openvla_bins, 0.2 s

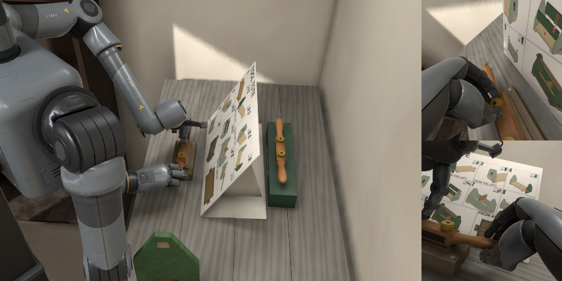R -104 108 1336, 52 22 82, 83 -34 -44, 21, tips 17 28 124, 25 63 125, 6 66 125, -13 41 65. L -85 -5 1431, -1 72 69, -7 69 -72, 13, tips 17 -32 123, 25 -63 124, 6 -62 124, -13 -41 66. Base. Camera 1063, 0 -73 -69

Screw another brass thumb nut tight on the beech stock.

128 128 128 128 128 128 49 128 128 128 128 128 128 128 128 128 128 128 128 128 128 128 128 128 128 1 130 112 119 128 137 125 128 136 125 128 128 127 128 128 128
